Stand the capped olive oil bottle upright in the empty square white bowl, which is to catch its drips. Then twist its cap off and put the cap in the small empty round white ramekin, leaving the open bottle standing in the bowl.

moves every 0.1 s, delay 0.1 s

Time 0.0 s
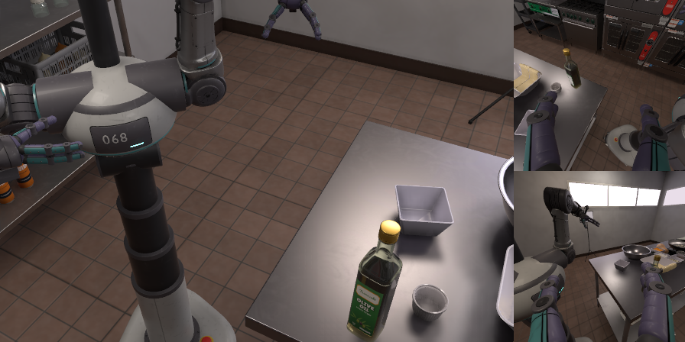C541 R434599385578511562563495422083t500450596i508549597m492549597e369593404 L518600465495557418400502507083t500550596i508451597m492451597e476572467

hold
R500497500 L500497500
R500490500e500491500 L500490500e500491500
R500482500e500482500 L500482500e500482500
R500478500e500478500 L500478501e500478500
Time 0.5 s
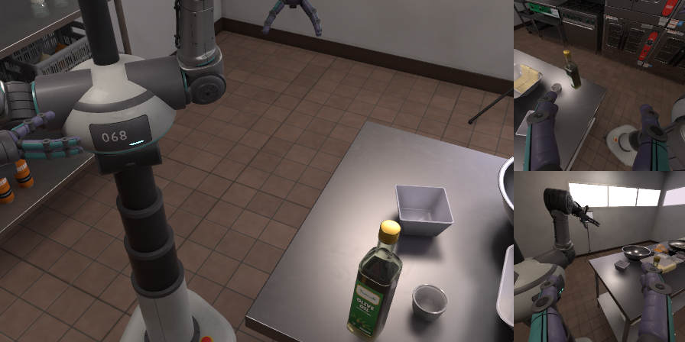C541 R434593385578511562563495422083t500450596i508549597m492549597e369589405 L518594465495557418400502507083t500550596i508451597m492451597e476568467

R500480500e500479500 L500480500e500479500
R500486501e499483500 L500486500e500483500
R500494500 L500494500
hold
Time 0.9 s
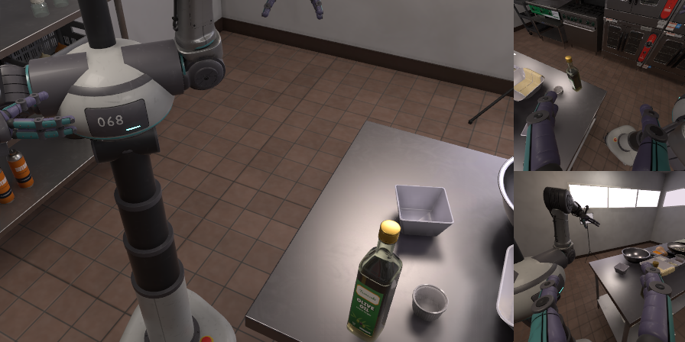C541 R434589385578511562563495422083t500450596i508549597m492549597e369582404 L518589465495557418400502507083t500550596i508451597m492451597e476561467

hold
R500499501
hold
hold
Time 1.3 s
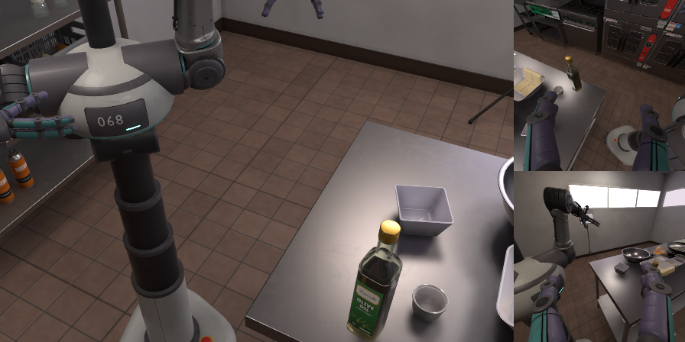C541 R434589385578511562563495422083t500450596i508549597m492549597e369582405 L518589465495557418400502507083t500550596i508451597m492451597e476561467

L502501499
L506503497502500499500
L512506494504501497500
L518510490505501496500e507500499
L524514486505502495500e509500500
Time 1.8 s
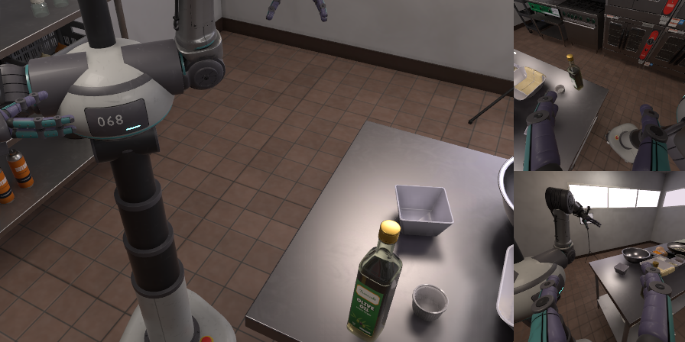C541 R434589385578511562563495422083t500450596i508549597m492549597e369582405 L522592463496560420400504508083t500550596i508451597m492451597e478562466

L528517482506502493500e513502498
L532520477507502491500e515503496
L535522471507502490500e517504495
L537524465505502488500e519505495
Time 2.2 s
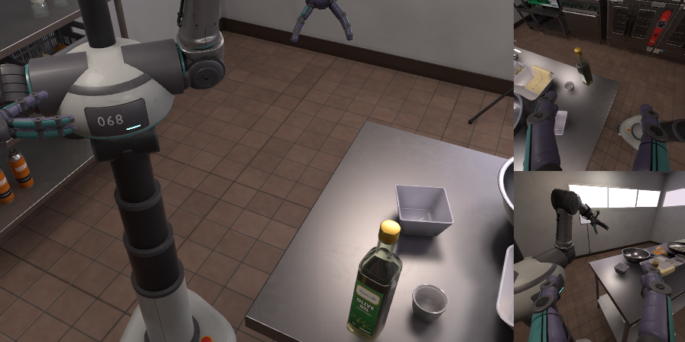C541 R434589385578511562563495422083t500450596i508549597m492549597e369582405 L535600454501568426402515512083t500550596i508451597m492451597e485563465

L537526459504502487500e520506495
L535526454502502487500e521508494
L532525448500501487500e522509494
L528524444497499487500e522510494
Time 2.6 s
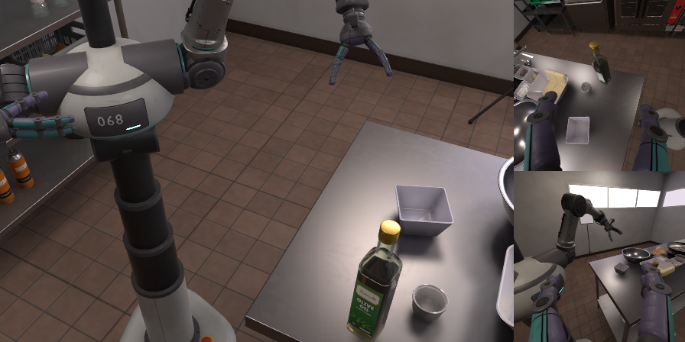C541 R434589385578511562563495422083t500450596i508549597m492549597e369582405 L551612435511570430407532517083t500550596i508451597m492451597e494566462

L524520441495497487500e521511495
L519516440493494489500e521512495
L513511441491491491500e520513496
L509507445490489494500e520514497
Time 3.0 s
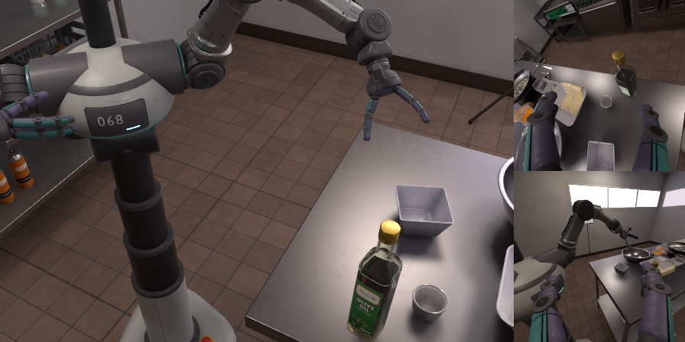C541 R434589385578511562563495422083t500450596i508549597m492549597e369582405 L561620409528561426413549508083t500550596i508451597m492451597e504572460

L505501451489486497500e519514498
L502497459489484500500e518514500
L500494467491482503500e518515500
L499492475492481507500e517515501
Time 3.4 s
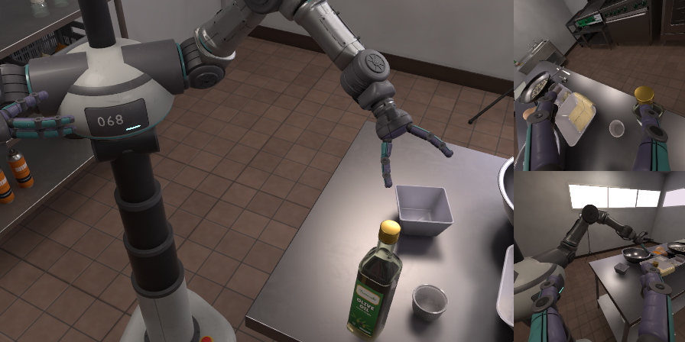C541 R434589385578511562563495422083t500450596i508549597m492549597e369582405 L563621388546549426416550481083t500550596i508451597m492451597e511578459

L498491484494481510500e515514502
L498491492496482512500e514514503
L496492499497483515500e512513503
L495492505499484516500e511512504
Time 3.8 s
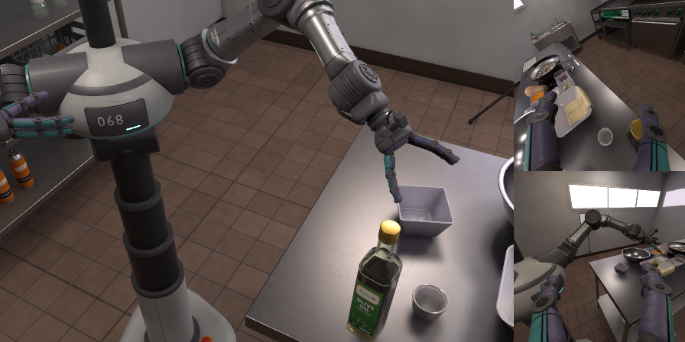C541 R434589385578511562563495422083t500450596i508549597m492549597e369582405 L563617382557552436418535454083t500550596i508451597m492451597e518584460

L494493509501486517500e510511504
L494494511501488517500e509510504
L493495513502490516500e508509504
L493496514502492515500e507508505
